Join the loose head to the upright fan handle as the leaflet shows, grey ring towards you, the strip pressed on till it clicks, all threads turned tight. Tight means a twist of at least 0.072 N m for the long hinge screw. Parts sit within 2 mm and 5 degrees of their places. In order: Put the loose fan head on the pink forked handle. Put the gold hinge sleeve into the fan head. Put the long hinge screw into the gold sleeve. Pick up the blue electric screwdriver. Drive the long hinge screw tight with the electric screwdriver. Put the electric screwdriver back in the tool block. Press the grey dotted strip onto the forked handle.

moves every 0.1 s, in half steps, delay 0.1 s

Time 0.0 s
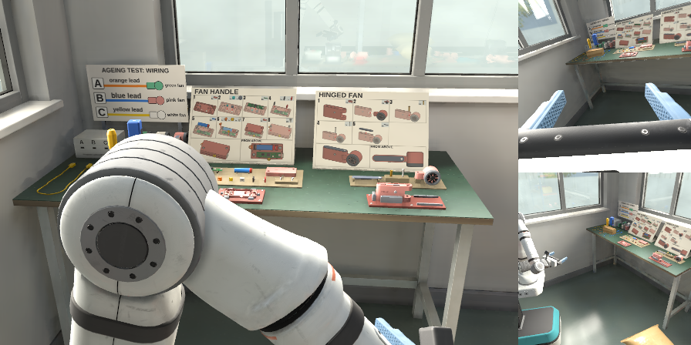C522 R531609378463508592592515536110e486541328

hold
B501500500
B504500502
B508500504
B511500506
B515500510
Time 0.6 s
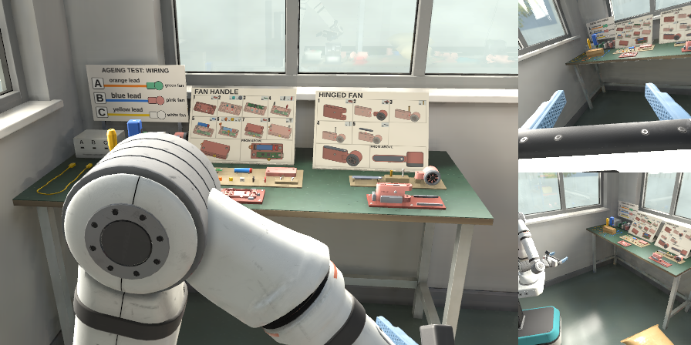C522 R531609379463508592592515536110e487541330

B520500514
B524500517
B528500519
B531501522
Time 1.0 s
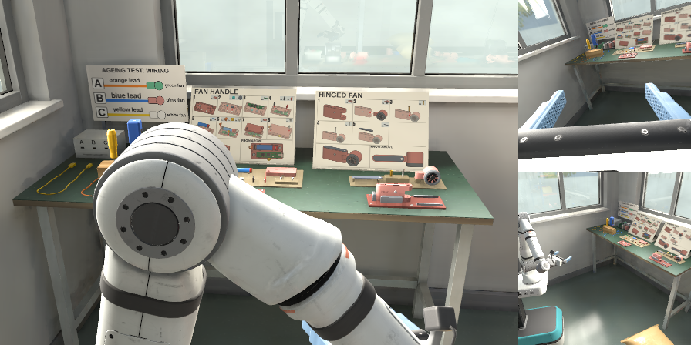C522 R534609385462508592592515537110e490541336

B535501524
B539501526
B542501528
B545501530
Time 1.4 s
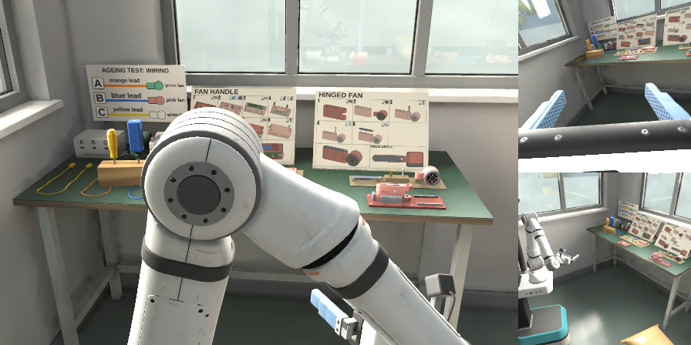C522 R538609399458508590590515541110e496541350

R500500500 B548502533
R499500502 B551502534
B553503535
B555503536
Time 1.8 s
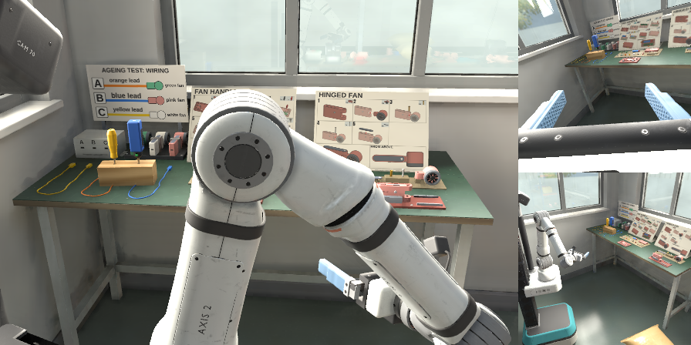C522 R542609423452508588587515546110e503541369

B558504538
B560504537
B562504537
B563504536
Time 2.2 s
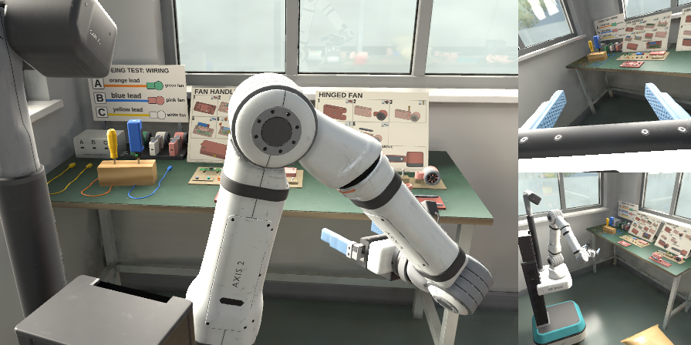C522 R545609446446508584584515552110e510541392

B564505536
B565505537
B565505534
B565505532
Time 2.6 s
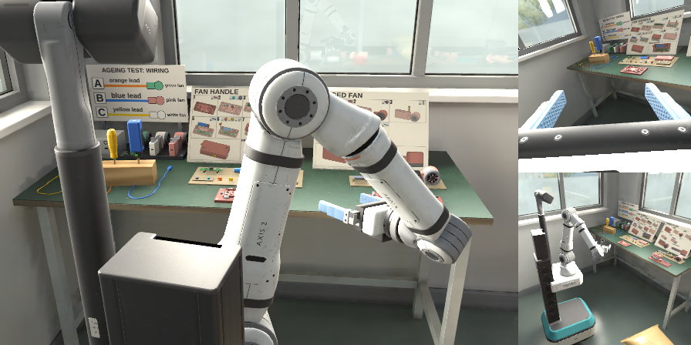C522 R546609479438508578578515560110e516541419

B565505530
B566505529
B566505526
B565504525
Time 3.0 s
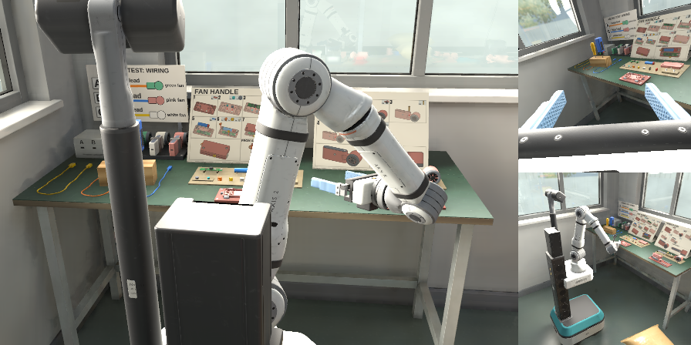C522 R543609510431508572572515568110e520541447

B563504525
B562505526
B561505526
B559505526
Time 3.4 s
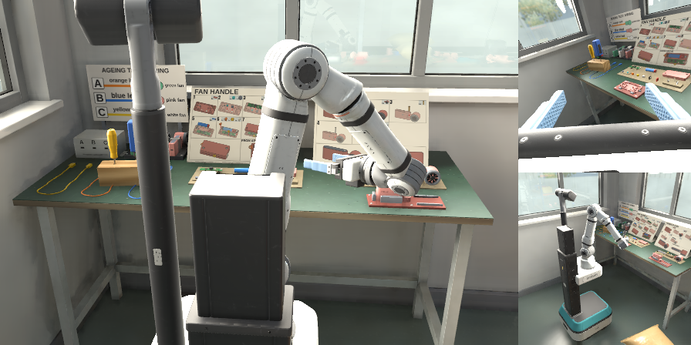C522 R540609536426508567568515572110e521541475

B558505525
B556505524
B553505522
B551505522
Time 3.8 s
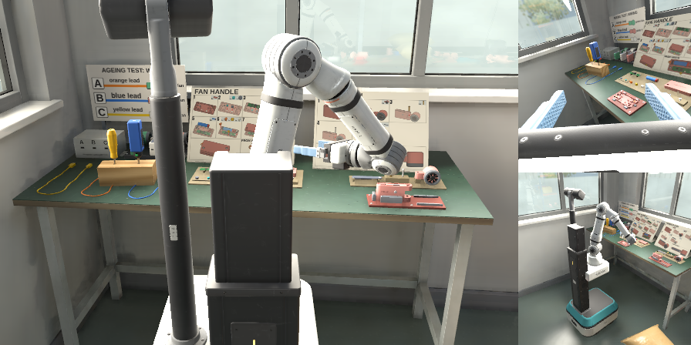C522 R534609566421508561561515578110e520541500

B548505519
B545505517
B542505516
B539505513
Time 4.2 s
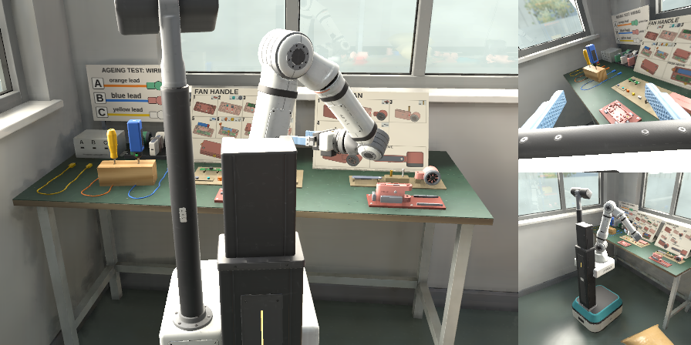C522 R528609587417508555556515582110e518541521

B536505511
B532505509
B529505507
B525505504
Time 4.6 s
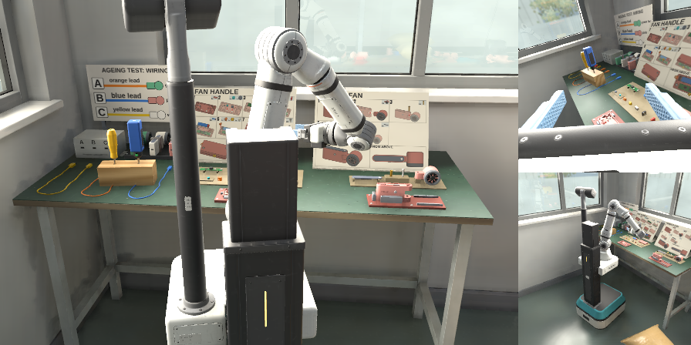C522 R522609601414508551552515584110e516541536

B521505502
B517505500
B513505501
B509505501
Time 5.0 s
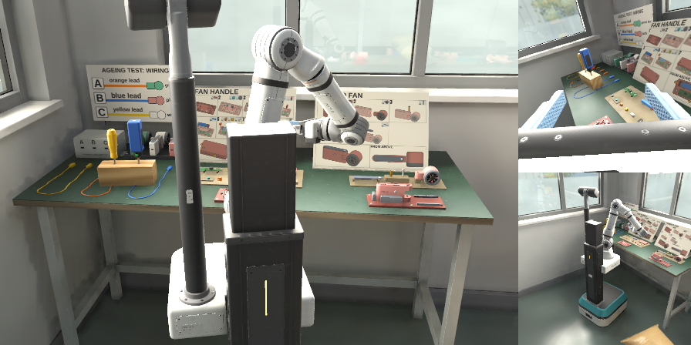C522 R519609612413508549550515586110e514541545

B505505501
hold
hold
R514504503507494488470 B500500500
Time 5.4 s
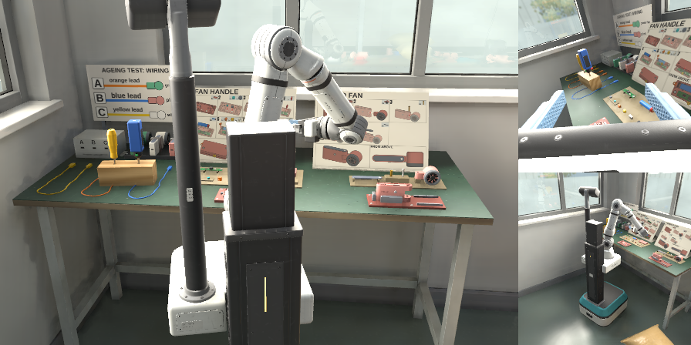C522 R518609614413508549550515586110e514541547

R533510506514488473500
R557518512526480455500
R575526517534472443500
R589530520540462433500
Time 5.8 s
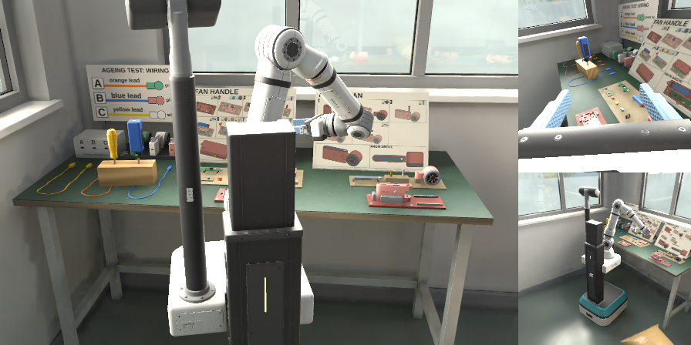C522 R524611615412518544544499590090e517542549

R598530520544456430500
R600530521543450432500
R602530520542446434500
R604530521540440437500
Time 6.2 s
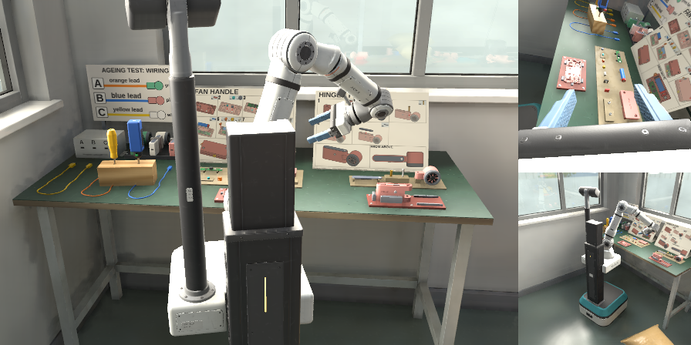C522 R543617619417549528506459591080e525545555

R604528521539436439500
R606530522537432443500
R606528522533430445500
R606526522530426448500
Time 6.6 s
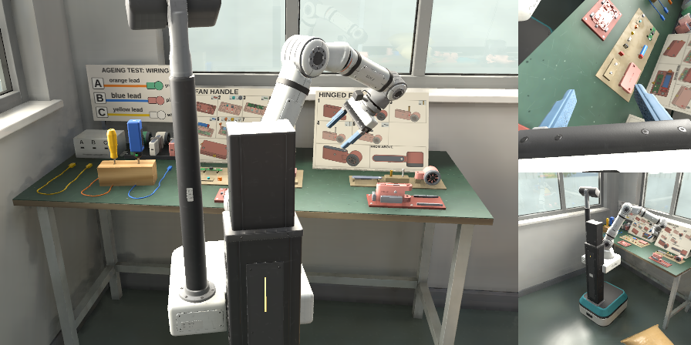C522 R562622622432572514457446572080e533550563

R606526522524422450500
R608526523521418452500
R608524523518418453500
R610522524514416456500
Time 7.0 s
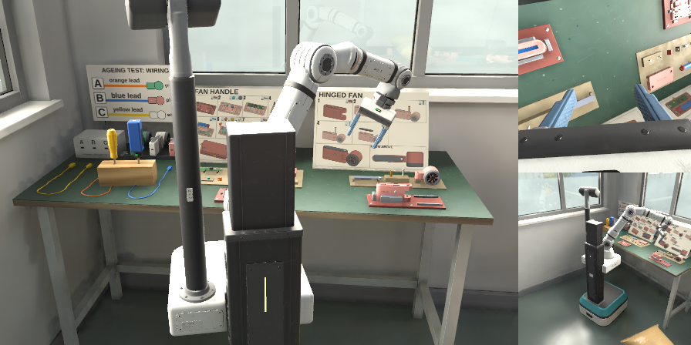C522 R584628627458591501412459526080e539555570

R608520523509414457500
R609522526502414458500
R609524526497414458500
R610526527495412459500
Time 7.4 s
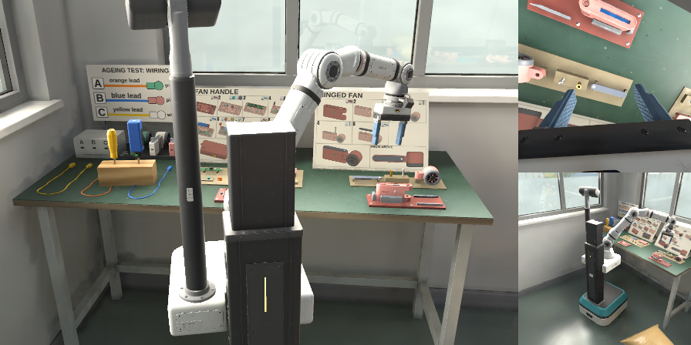C522 R608633632493599492409490461080e544560576

R609532526489412460500
R604538526484416462500
R597544526483422464500
R584546521482434470500
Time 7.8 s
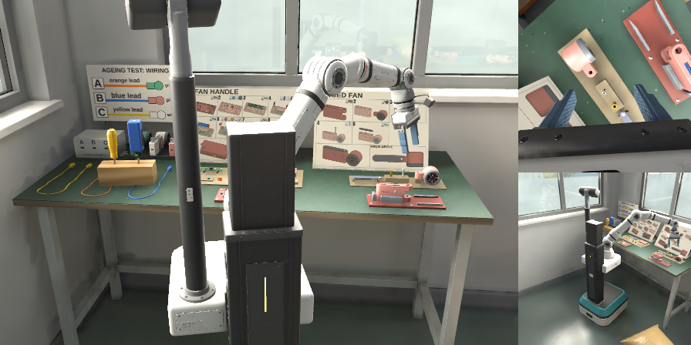C522 R630639637525596491447506416080e548566581

R568542518484446475500
R547534514488462480500
R529526509493476487500
R514514503497488494500
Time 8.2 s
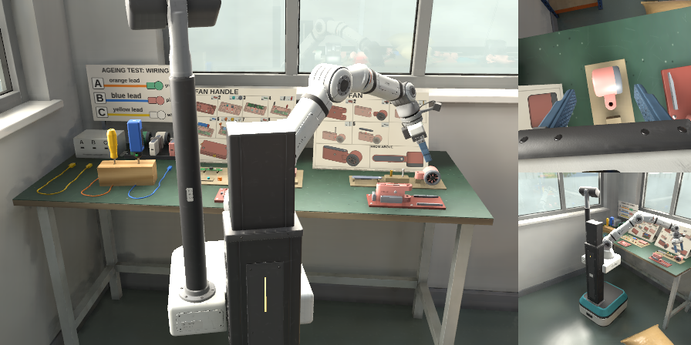C522 R645647641544590494484501401080e552571585

hold
hold
hold
hold
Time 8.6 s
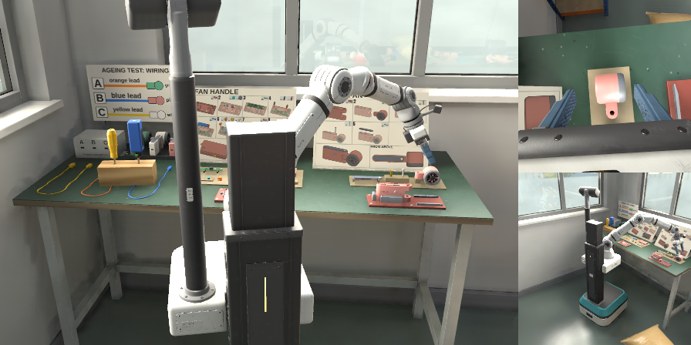C522 R647649641547588495489500401080e553572585

R509512491500500500486
R519526485
R519542485
R511548492
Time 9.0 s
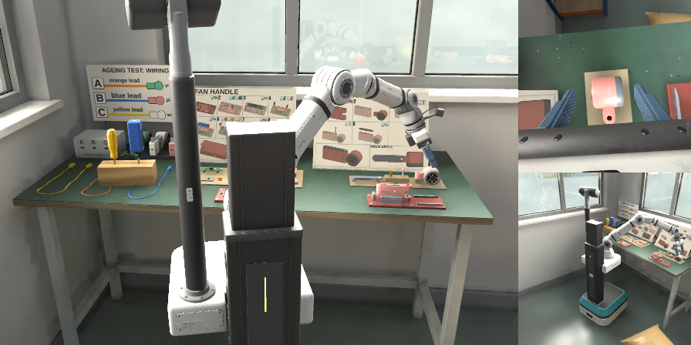C522 R649652639547588495489500401075e554573585

R502552496
R501554498
R500544500
R500532500
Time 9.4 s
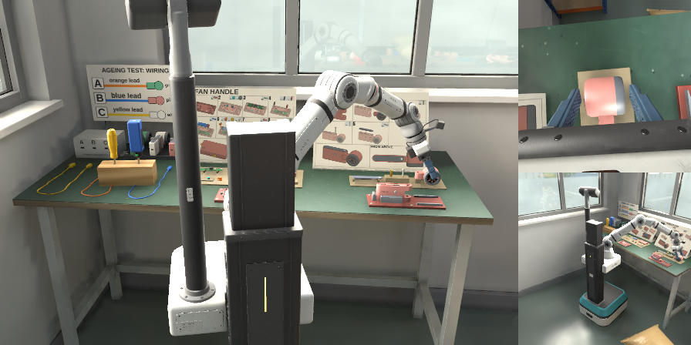C522 R650663639547588495489500401066e556576586

R498518499
hold
hold
R500498500502500501480
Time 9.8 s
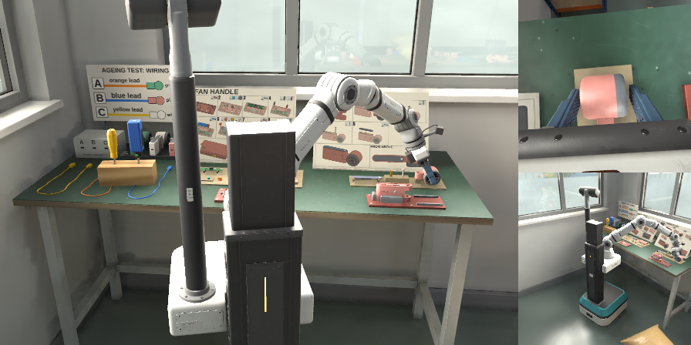C522 R650666639547588495489500401066e557577587

hold
R500498500500500500500
hold
hold
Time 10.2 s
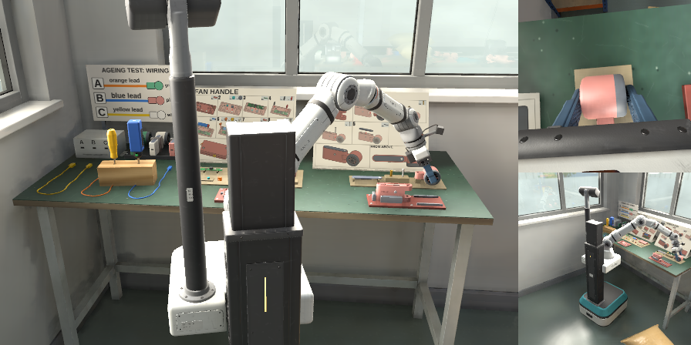C522 R650666639547588495489500401052e557577587

hold
hold
R500500500
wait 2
R500480500
R501460494
R497440471
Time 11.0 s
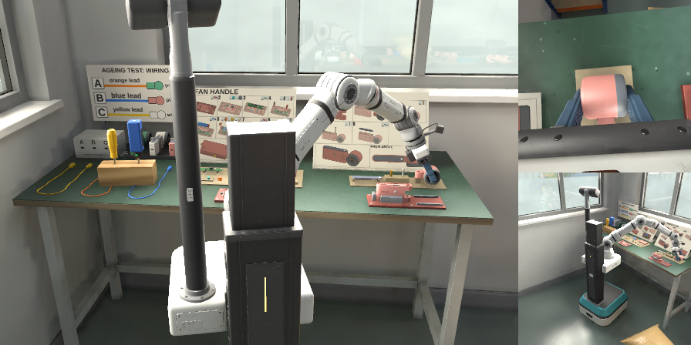C522 R650665639547588495489500401051e557577587

R492438442
R487456409
R485484388
R483506382
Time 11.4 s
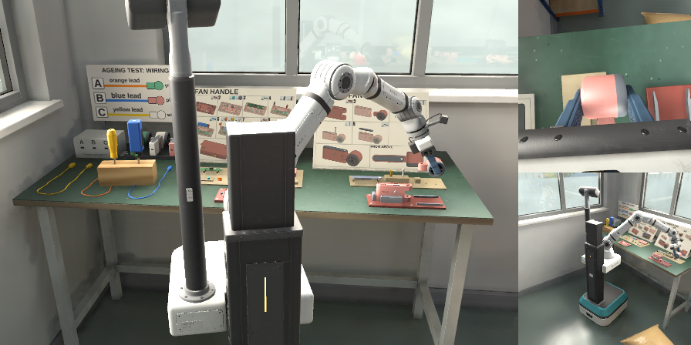C522 R648654628547588495489500401051e553568579

R485510388
R486516407
R490522425
R494522452
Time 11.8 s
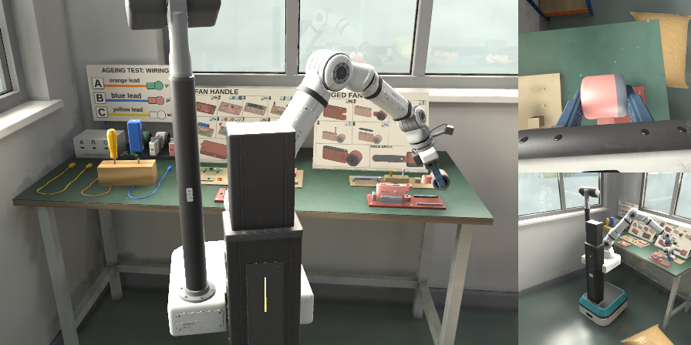C522 R645656604547588495489500401051e548559567

R497516471
R499508486
hold
hold
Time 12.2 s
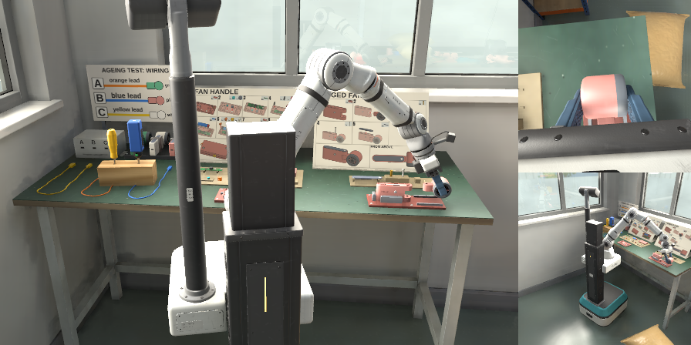C522 R644659599547588495489500401051e548558564

hold
R501516503
R501530503
R501532503499500502500
R499520502
